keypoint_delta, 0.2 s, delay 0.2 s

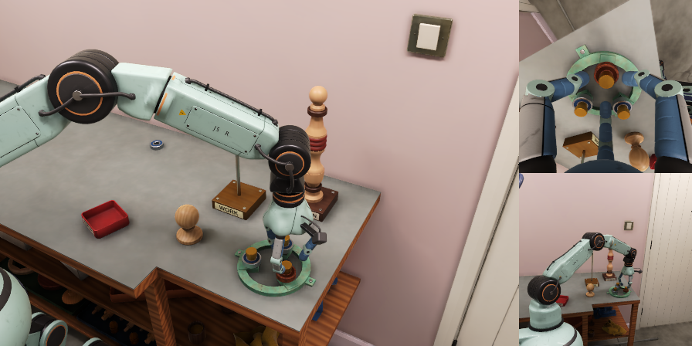R 44 694 692, 0 100 0, -99 0 -11, 49, tips 0 -32 147, 28 16 146, -28 16 147. Base. Camera 1496, -1 57 82, 100 2 0

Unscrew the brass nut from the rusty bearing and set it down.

R500510500488499499511499501t500506500i496498500m506496500 B500500500
